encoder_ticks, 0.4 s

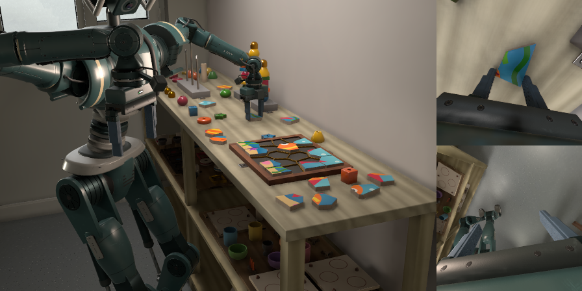R joints -9 109 20 113 -68 92 -152, 357 -394 260, 0 0 -100, 0 -100 0, 110. L joints 73 112 -102 95 -86 62 -50, 204 628 22, 0 0 -100, 52 85 0, 52. Torso joints 431. Base. Camera 962 -1209 597, -42 84 -33, 90 44 -3
1949,3290,2280,3334,1272,3100,323,110,2880,3318,893,3127,1075,2756,1480,52,431,0,0,2048

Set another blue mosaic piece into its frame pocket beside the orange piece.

1949,3290,2280,3333,1272,3100,323,110,2901,3348,954,3151,1070,2837,1498,48,431,0,0,2048
